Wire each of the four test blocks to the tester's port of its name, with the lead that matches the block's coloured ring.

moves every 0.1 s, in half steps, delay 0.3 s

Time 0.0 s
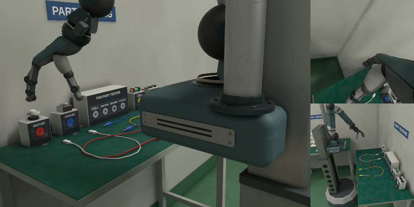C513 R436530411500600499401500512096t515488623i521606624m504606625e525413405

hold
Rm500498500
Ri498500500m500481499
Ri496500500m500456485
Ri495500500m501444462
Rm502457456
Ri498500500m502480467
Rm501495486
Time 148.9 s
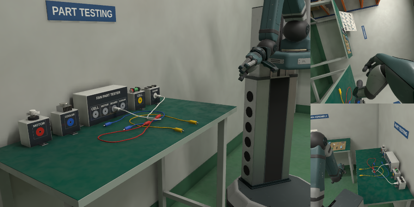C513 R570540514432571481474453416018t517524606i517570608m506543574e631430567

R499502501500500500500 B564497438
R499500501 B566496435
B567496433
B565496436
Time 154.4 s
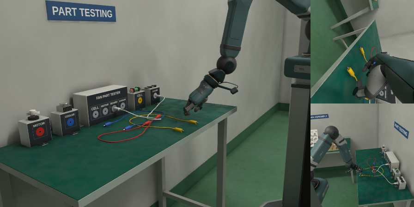C513 R528577525469584545426509433017t517524606i517569608m506543574e587443524

R500524500t500500501i500501501m500500501
R500516500t500504498i501494498m500500499
R500508500t500497501i499503502m500500501
hold
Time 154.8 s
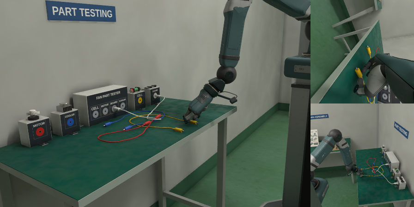C513 R527585525467582546427509432007t517531605i518563606m506543573e582451524

Ri499505503
hold
Rt500504500i500498502
Ri500497501
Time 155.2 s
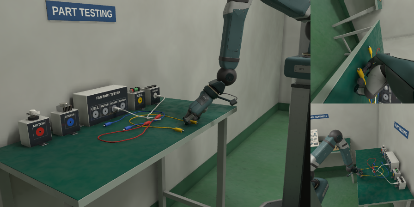C513 R527585525466582546427508432010t517528606i518563606m506543574e582451524

Rt500504500i500497501
Rt500503500i500496501
Rt500503500i500496501
Ri500496501
Rt501500500i500495500
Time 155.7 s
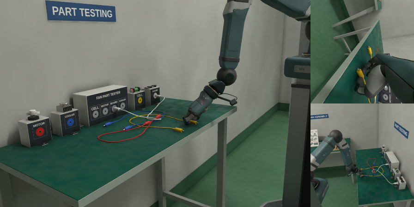C513 R527585524466582545427508432005t517532606i518561607m506543574e582451523

Ri500499499
Rt501502498i501497498m500500498
Rt500503498m500500497
Rm500500497
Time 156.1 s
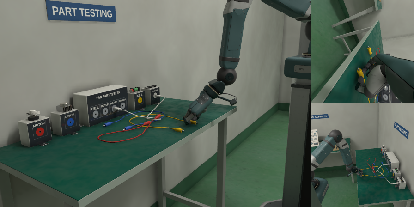C513 R527585524466582545427508432003t518533607i518559608m506543574e582451523

Rm500500497
Rm500500497
Rm500500497
Rm500500497
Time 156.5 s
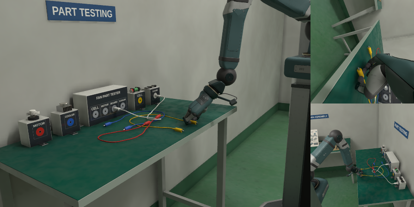C513 R527585524466582546427508432002t518534605i519559607m506543571e582451524

R503504503499502496500m500500497
R503504503486518486500
R501502504472536478500
R503502506464548476500m500501498
R501502504462556476500
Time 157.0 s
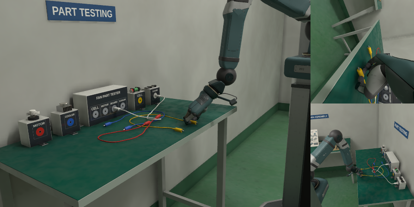C513 R527585524469584545426508434002t518534605i519559607m506543567e582450524

R501502504459562482500
R501502504457568486500
R501502504456572493500
R501502504456574499500
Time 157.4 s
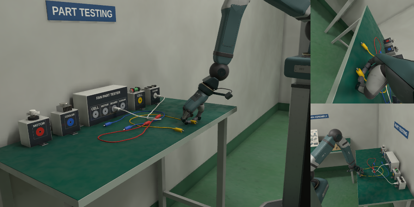C513 R528586524498597525407508463002t518534605i519559607m506544565e584448526

R503502503456572505500t500501500
R501502501456568510500i500498500m500500501
R501502501458562515500i500497500
R504502501459556519500t501502499i500497499
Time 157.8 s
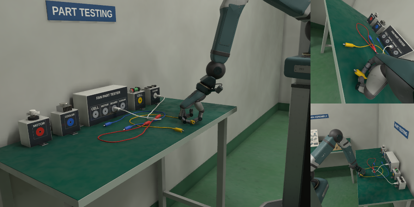C513 R529586523507599489401508514002t517534605i519558607m506544564e583449529

R503504500461550523500t501503499
R501504501465542524500i501496499m500500499
R501502501479524516500
hold
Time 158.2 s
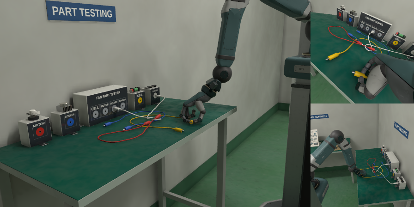C513 R529586522483590461416508554002t517534606i518558607m506544565e581452530

hold
hold
Rt501507497i500494497m500500501
Rt502512494i501490494
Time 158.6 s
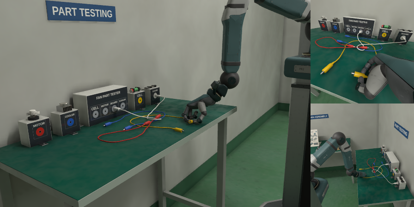C513 R528586522469583453424508565002t517534606i519558608m506544564e580455530

Rt502514492i502488493m500501500
Rt503514492i503488493m500501499
Rm500501498
Ri502488494
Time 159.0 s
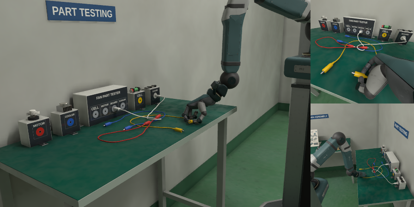C513 R528586522469583453424508565001t517535606i519557607m506544565e580455530

R500486500
R500466500t502513493
R492446514493512496500t501509496i496493497m500500499
R479430533483524492500t502506497i494496498
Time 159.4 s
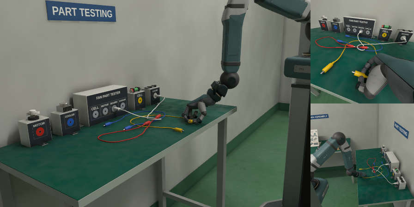C513 R528585522469583453424509565000t518535606i524556607m506545563e580453530

R469428546476536487500
R465434555473542485500
R462450558472546483500
R461466563472548483500t502508496i501493497
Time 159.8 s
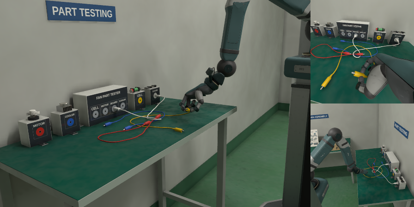C513 R524571528466579449437520575002t518535606i520557608m506545562e589442533

R461480565472550483500t502510495i501492496
R461490565472550483500t501511495i501490495
R461498565474550483500t501512494i501489494
R460500567476550485500t501513493i502488493
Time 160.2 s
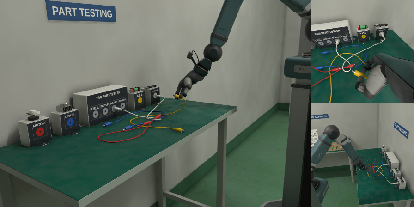C513 R515563540456572446470544584002t519535606i519557608m506545562e593437537

R460500567476552485500
R460498564477554483500t501513493
R461496560479550485500i500487492
R465494555483546486500
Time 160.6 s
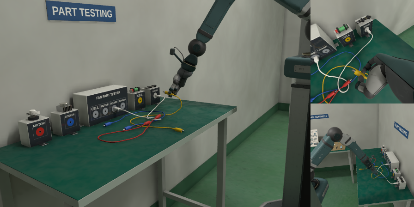C513 R506562554445568452509562578001t519535606i522557608m506545562e590442543

R472494546487536490500
R481496534491526492500i502488493
R487496521494518494500
R492498511497510497500
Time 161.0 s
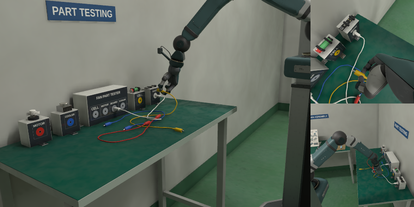C513 R498561566438569463540569561001t519535606i519557607m506545562e586448547

R496498504500504500500t502509496i496492495
R499500501t503506498i494495497
R500500500500500500500
Ri498494497
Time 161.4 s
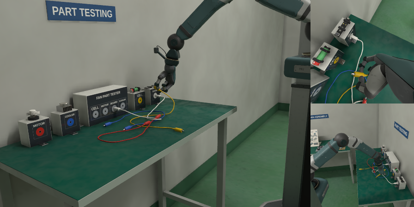C513 R495560569436570467548569554000t517536606i525556607m506545562e585451548

Ri500495497
hold
hold
R487516510
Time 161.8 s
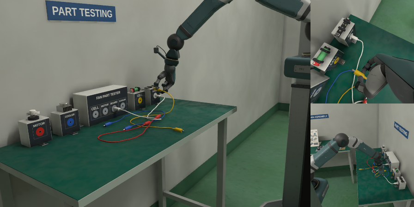C513 R495560569436570467548569554002t519535607i518557608m506545562e585451548

R473534519501498501500
R466540523501496501500t501507496i501494497
R468538524501496501500t500506496
R469538523503498503500t500507496
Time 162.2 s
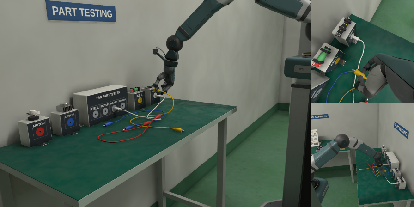C513 R493564571436570467547569555002t519535607i519557608m506545562e582455550

R469538523503498503500t500508496i501492497
R466532523t500510495i501491495
R466524523t501511494i502490494
R475512517t501512493i503489493
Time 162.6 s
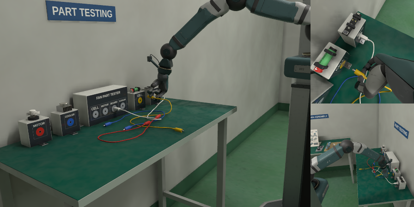C513 R485573576437570466545569557001t520535606i519557608m506545562e577467552

R485504513t501513493i503488493
R493500507t500511494
R497502503t501507497i495492496
R496502501t502505498i493495497
